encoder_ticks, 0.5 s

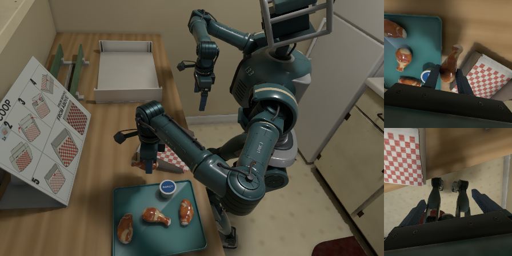R joints 102 8 -83 114 -76 93 -92, 278 39 131, -1 -1 -100, 33 -94 1, 110. L joints 104 80 -98 115 94 -94 48, 377 377 87, 0 1 -100, 22 -97 -1, 38. Torso joints 342. Base. Camera 225 865 737, 6 -73 -68, -98 -18 12
3203,2135,1099,3351,1188,3105,1006,110,3227,2960,936,3361,3116,973,2594,38,342,0,0,2048

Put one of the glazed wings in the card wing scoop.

3202,2134,1098,3352,1186,3104,1007,110,3237,2811,913,3428,3143,1016,2657,36,343,0,0,2048
